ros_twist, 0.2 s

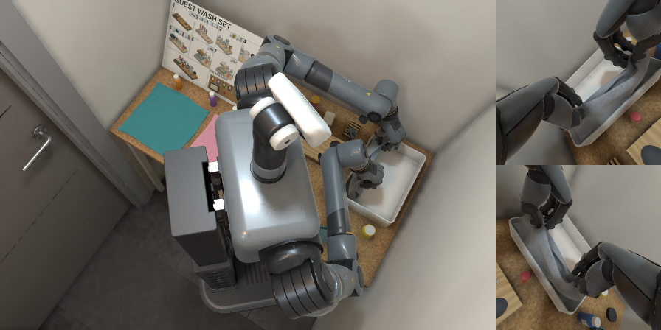R 412 112 135, -13 4 -99, 93 -34 -14, 2, tips 14 42 121, 24 58 124, 6 62 127, -13 52 121. L 509 225 133, -9 11 -99, -61 78 15, 1, tips 22 -47 120, 25 -66 126, 6 -64 124, -14 -59 121. Base. Camera -35 -268 1408, 6 35 -93, 99 -17 0

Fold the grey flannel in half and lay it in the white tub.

right_twist: {linear: {x: 0.006, y: -0.006, z: -0.065}, angular: {x: 0.00, y: 0.00, z: 0.00}}
right_gripper: {position: 0.000}
right_thumb: {thumb_x: 0.000, thumb_y: 0.000, thumb_z: 0.000}
right_index: {index_x: 0.000, index_y: 0.000, index_z: 0.000}
right_middle: {middle_x: 0.000, middle_y: 0.000, middle_z: 0.000}
right_ring: {ring_x: 0.000, ring_y: 0.000, ring_z: 0.000}
left_twist: {linear: {x: 0.008, y: -0.009, z: -0.065}, angular: {x: 0.00, y: 0.00, z: 0.00}}
left_gripper: {position: 0.000}
left_thumb: {thumb_x: 0.000, thumb_y: 0.000, thumb_z: 0.000}
left_index: {index_x: 0.000, index_y: 0.000, index_z: 0.000}
left_middle: {middle_x: 0.000, middle_y: 0.000, middle_z: 0.000}
left_ring: {ring_x: 0.000, ring_y: 0.000, ring_z: 0.000}
cmd_vel: {linear: {x: 0.000, y: 0.000}, angular: {z: 0.00}}
